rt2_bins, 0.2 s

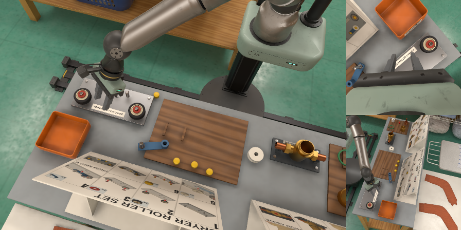R 555 -485 85, 36 -25 -90, -58 -82 0, 40. Camera 887 -168 843, -42 -10 -90, -30 95 3

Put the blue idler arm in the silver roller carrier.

0 136 166 128 129 129 138 162
